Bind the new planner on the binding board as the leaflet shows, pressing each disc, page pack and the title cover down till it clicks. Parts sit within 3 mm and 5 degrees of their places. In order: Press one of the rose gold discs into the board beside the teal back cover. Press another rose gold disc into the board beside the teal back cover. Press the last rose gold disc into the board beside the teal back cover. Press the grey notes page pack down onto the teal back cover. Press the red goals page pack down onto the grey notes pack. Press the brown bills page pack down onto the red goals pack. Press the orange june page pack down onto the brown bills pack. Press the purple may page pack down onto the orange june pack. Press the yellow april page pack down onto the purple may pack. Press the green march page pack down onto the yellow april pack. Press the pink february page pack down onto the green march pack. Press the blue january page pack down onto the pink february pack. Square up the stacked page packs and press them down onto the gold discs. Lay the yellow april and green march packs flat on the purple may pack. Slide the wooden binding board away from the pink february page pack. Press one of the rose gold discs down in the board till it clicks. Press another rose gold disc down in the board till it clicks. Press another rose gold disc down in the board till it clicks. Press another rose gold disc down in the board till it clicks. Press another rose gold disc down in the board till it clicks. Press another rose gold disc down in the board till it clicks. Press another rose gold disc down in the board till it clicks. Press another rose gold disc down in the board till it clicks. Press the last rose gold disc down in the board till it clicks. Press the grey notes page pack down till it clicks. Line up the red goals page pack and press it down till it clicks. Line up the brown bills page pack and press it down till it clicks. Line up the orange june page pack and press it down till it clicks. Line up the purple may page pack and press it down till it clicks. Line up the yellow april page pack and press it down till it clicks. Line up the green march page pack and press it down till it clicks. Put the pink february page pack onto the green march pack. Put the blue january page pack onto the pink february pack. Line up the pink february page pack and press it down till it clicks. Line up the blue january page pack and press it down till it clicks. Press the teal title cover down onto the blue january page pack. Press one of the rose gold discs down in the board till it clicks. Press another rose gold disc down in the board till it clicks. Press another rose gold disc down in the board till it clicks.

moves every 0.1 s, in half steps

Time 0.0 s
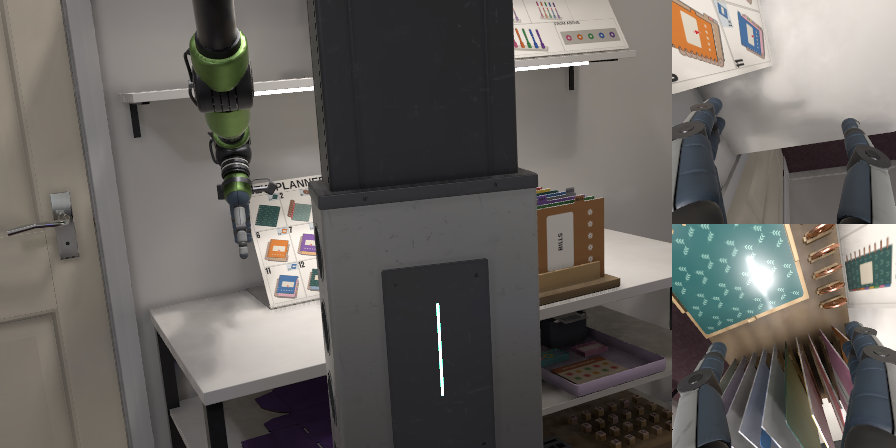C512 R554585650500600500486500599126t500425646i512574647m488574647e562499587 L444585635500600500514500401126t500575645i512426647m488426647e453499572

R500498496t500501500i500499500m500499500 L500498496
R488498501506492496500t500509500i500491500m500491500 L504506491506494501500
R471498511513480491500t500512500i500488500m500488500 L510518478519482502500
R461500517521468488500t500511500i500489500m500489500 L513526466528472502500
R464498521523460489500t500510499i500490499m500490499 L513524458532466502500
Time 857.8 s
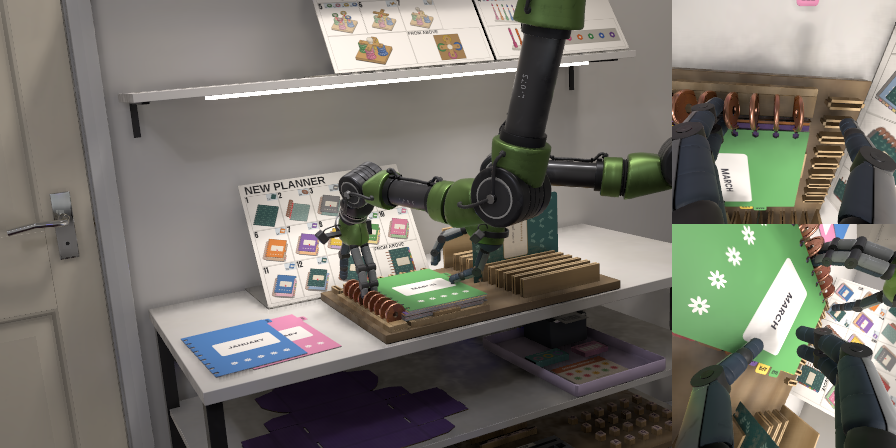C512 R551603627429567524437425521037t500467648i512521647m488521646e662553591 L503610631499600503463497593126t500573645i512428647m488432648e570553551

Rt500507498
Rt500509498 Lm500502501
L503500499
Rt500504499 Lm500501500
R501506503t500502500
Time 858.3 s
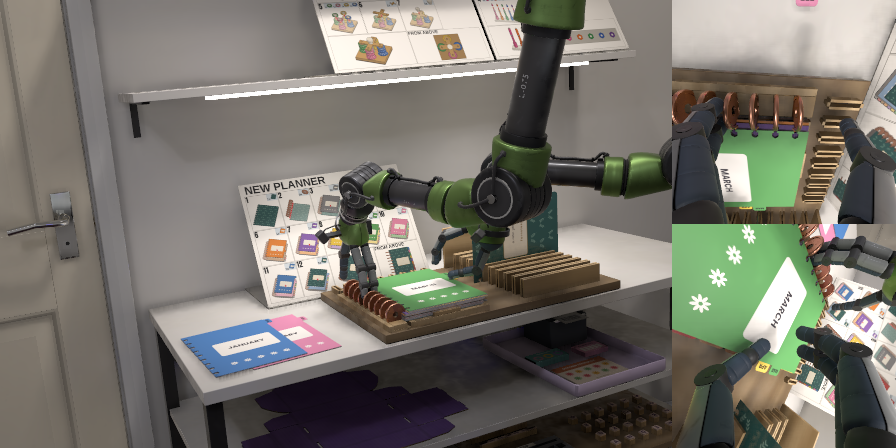C512 R551603627429567524437425521028t500476646i512521647m488521646e662553591 L503610631499600503463497593126t500573645i512428647m488431648e570553551

R502514505 Lm500501500
R502516505 L503502499m500500499
R504514502 L503504499
R503510499 L503508499502500501500m500499500
R503510499 L503510497
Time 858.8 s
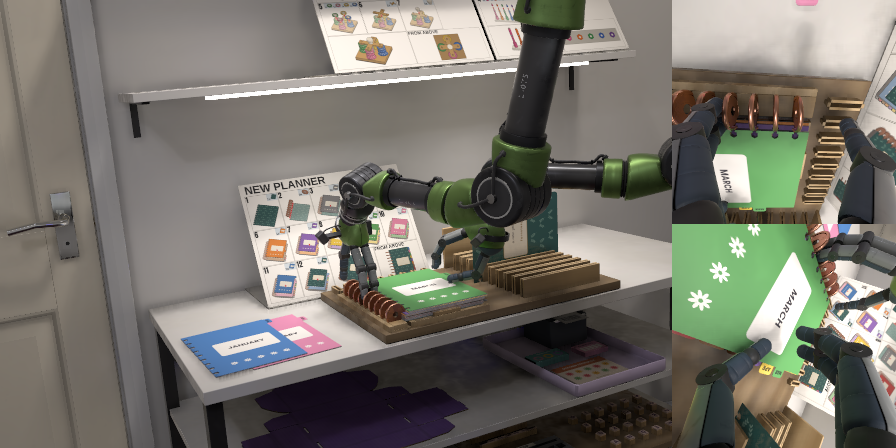C512 R551606628429566524437425521026t500478646i512521647m488521646e662553592 L503611632499600503463497593126t500573645i512428647m488430646e570553551

R503512499 L503514497504500502500
R503514499501500503500 L504518495505500503500
R503514499 Lm500500501
R503512499t500496501
R500510500t500493502
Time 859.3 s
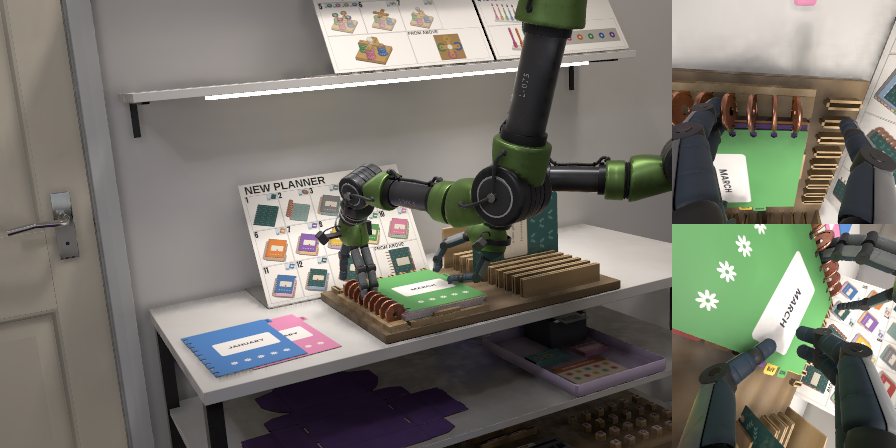C512 R552608628428565524438424520021t500483644i512521647m488521646e662553591 L503611632499600503463496593126t500573645i512428647m488429647e570553551

Rt500491502
Rt500490503 Lm500500499
Rt500489503
Rt500487503 Li500501500
Rt500486504 Lm500500501
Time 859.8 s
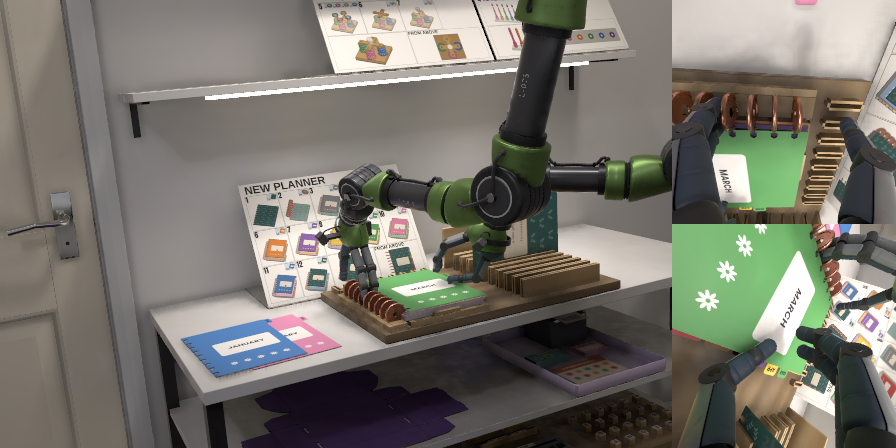C512 R552608628428565524438424520021t500483644i512521647m488521646e662553591 L503611632499600503463497593126t500573645i512428647m488429646e570553552

Rt500485504
Rt500485504
Rt500484504
Rt500483504
R500504500t500483504 L504512495504500502500
R500500500499500497500t500482504 L504508495
R500496500t500482503 L504504495502500501500m500499500
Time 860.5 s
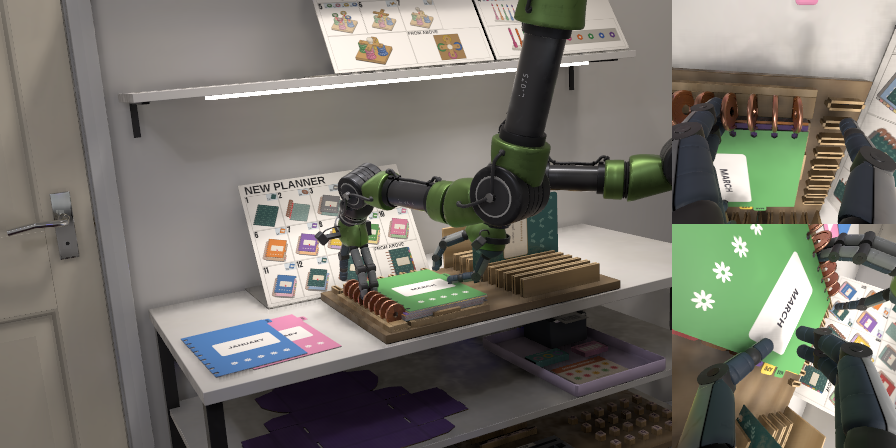C512 R551607628429566524437425520025t500479646i512521647m488521646e662553591 L503611632499600502463498593126t500573645i512429646m488429647e569553552

R501494498t500483503 L503500497
R504490500 L503496497
R507486499 L503492497m500498500
R517484501t500490501
R526482501t500493501
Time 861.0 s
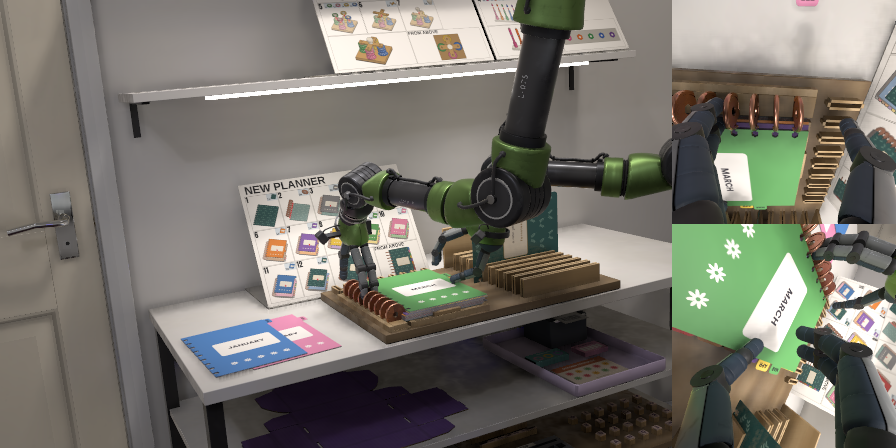C512 R552604628429566524437425521037t500467648i512521647m488521646e662553591 L503610631499600503463497593126t500573645i512429647m488428647e570553551

R540486503t500498500 Lm500501500
R551492504500500500500t500504499
R557508504t500511498
R553520505t500511498
R538536504
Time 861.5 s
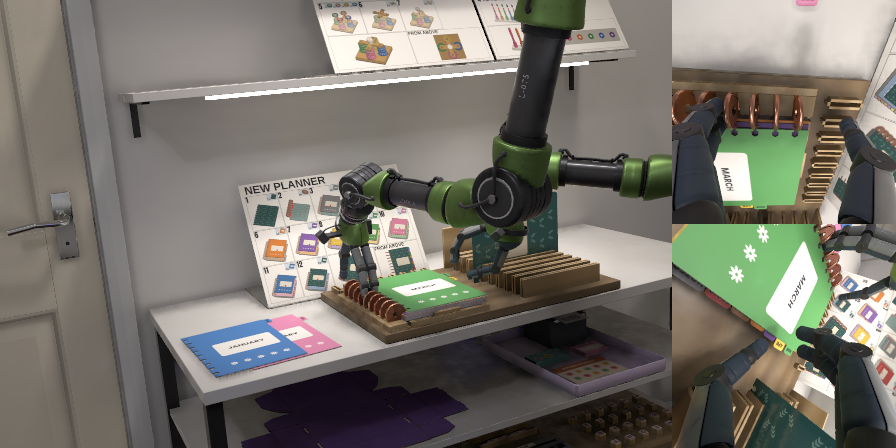C512 R562605629429567523437425521029t500475646i512521647m488521646e671555589 L503610631499600504463496593126t500573645i512429647m488429647e570553551

R519544502t500504499
R497540497
R486530491
R481516489
R483506490
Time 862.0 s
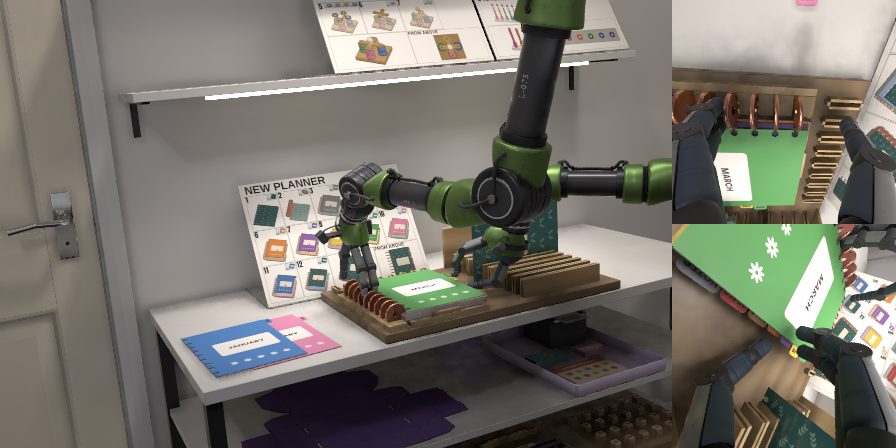C512 R561612628429567524437425521027t500477645i512521647m488521646e671555589 L503610631499600504463496593126t500573645i512429647m488429647e570553551

R488502492
R490500493
R492498494
R494496495
R495494496
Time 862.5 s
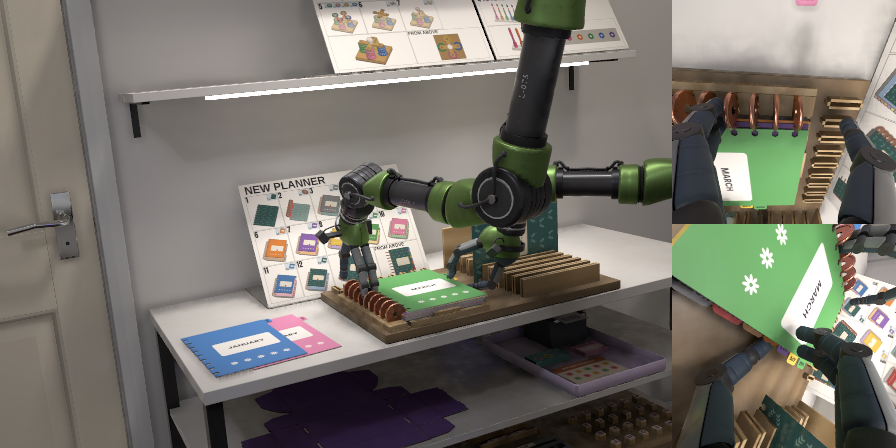C512 R559612627429567524437426521028t500476646i512521647m488521646e669554590 L503610631499600504463496593126t500573645i512429647m488429647e570553551

R497492497
R497492497t500502500
hold
R499494497t500504499
Rt500505499
Rt500506499
hold
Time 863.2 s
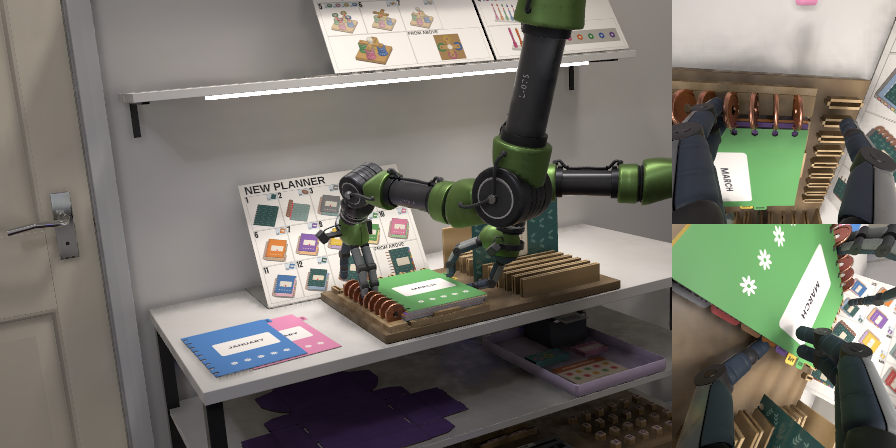C512 R559611627430567524436426521028t500476646i512521647m488521646e668554590 L503610632499600504463496593126t500573645i512429647m488429647e571553551

Rt500506498
Rt500506498
Rt500506498
Rt500506498
hold
R498498499
R500500500 L503496499
R504502502t500505499
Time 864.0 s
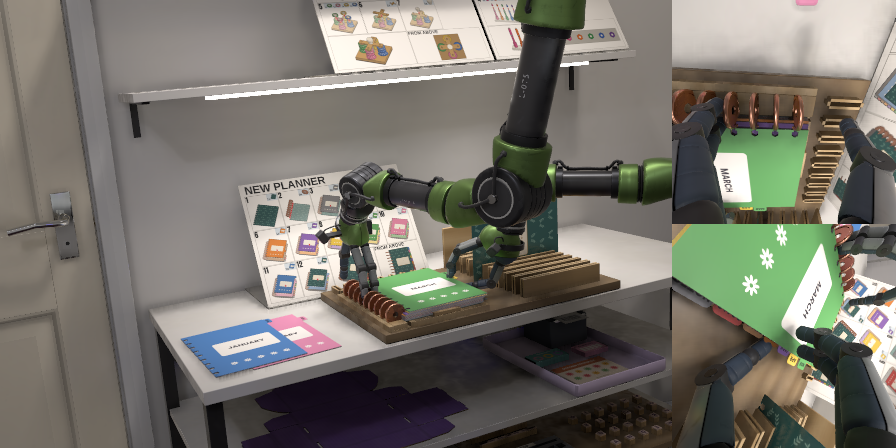C512 R559611627430567524436426521026t500478645i512521647m488521646e668554590 L503610631499600504463496593126t500573645i512429647m488429647e570553551

R509502504
R516500509
R519496515
R516492523
R510488527t500498501
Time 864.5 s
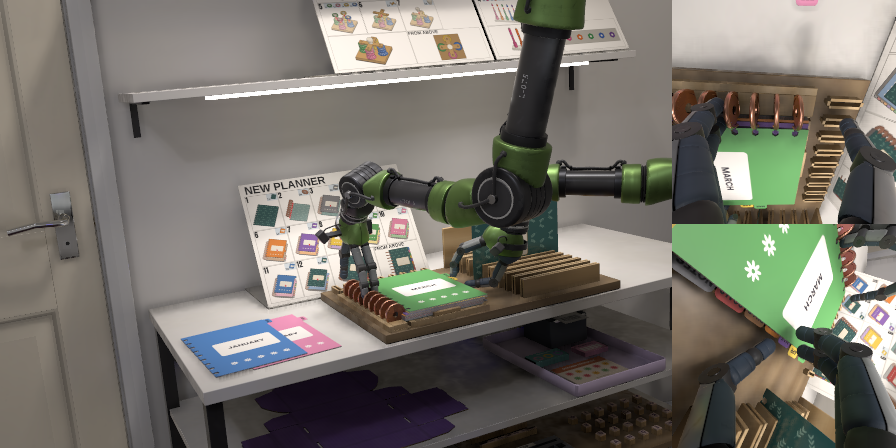C512 R561611630429567524437425521022t500482644i512521647m488521646e670555590 L503610631499600504463496593126t500573645i512429647m488429647e571553551

R499486526t500496501
R490488522
R485492513
R483496503
R486498496
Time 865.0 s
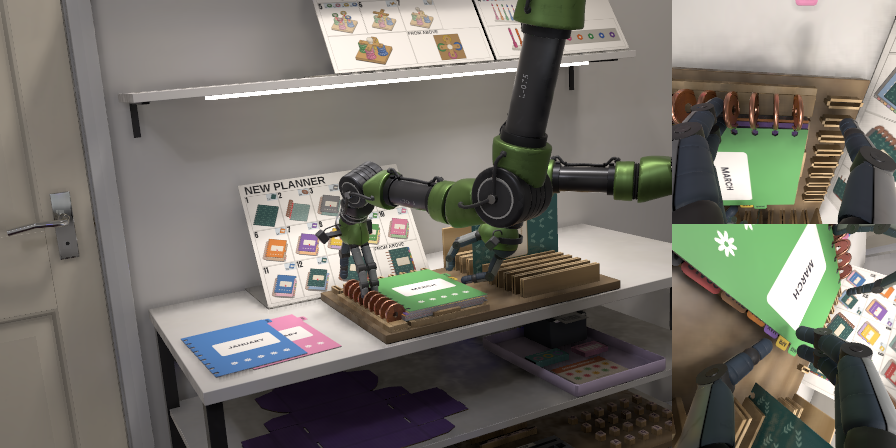C512 R559609634429567524437425521026t500478645i512521647m488521646e667554591 L503610632499600504463496593126t500573645i512429647m488429647e571553551

R492498494
R494498495
R493498497
R493498497
R495498497t500499500
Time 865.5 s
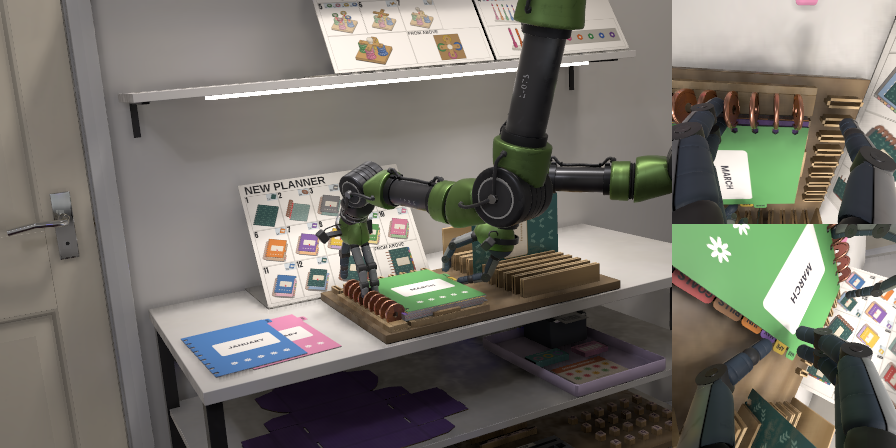C512 R557609633429567524437425521026t500478645i512521647m488521646e665554592 L503610632499600504463496593126t500573645i512429647m488429647e571553551

R497498497
hold
R504500500
R508502502t500501501 L501496498
R512506503
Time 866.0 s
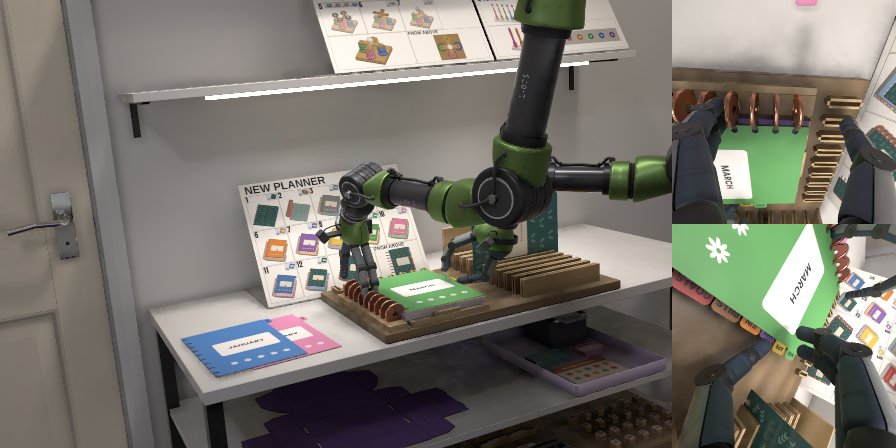C512 R557609633429567524437425521027t500477645i512521647m488521646e665554592 L503610631499600503463496593126t500573645i512429647m488429647e570553551

R510510502
R504510500
R497506497t500500499
R494502495
R494498495
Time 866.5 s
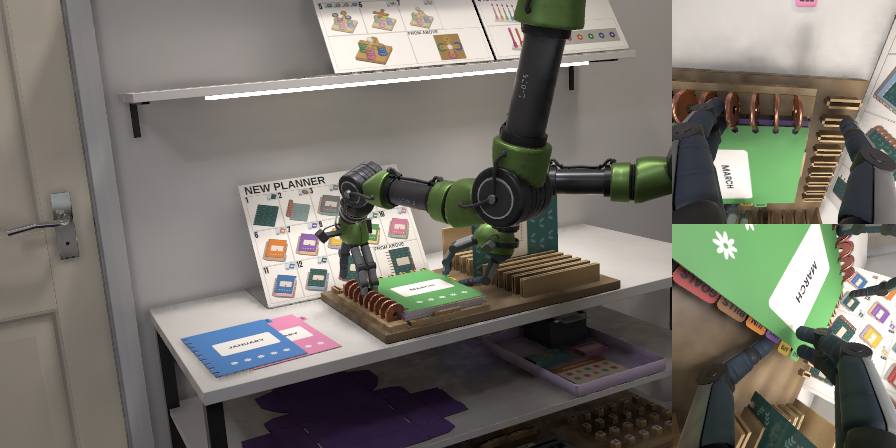C512 R557611633429567524437425521026t500478645i512521647m488521646e665554592 L503610631499600504463496593126t500573645i512429647m488429647e570553551

R495496496
R497492497
R499490497
R499490497t500501500
R501492498t500502500 L503498499
